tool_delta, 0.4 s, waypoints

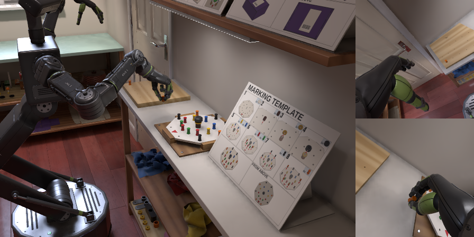R -66 592 1482, 7 100 2, 95 -8 29, 4, tips 15 38 124, 24 58 125, 6 55 125, -10 42 56, -22 42 51. L -446 342 1886, 0 100 0, -92 0 -38, 96, tips 15 12 123, 21 -106 124, 4 -106 125, -13 -107 122, -28 -104 102. Base. Camera 685, 0 42 91, 100 0 0

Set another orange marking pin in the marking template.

R373489500500498525496t500509497i499495498m501495498r501500500l500500500 L500500500 B500500500
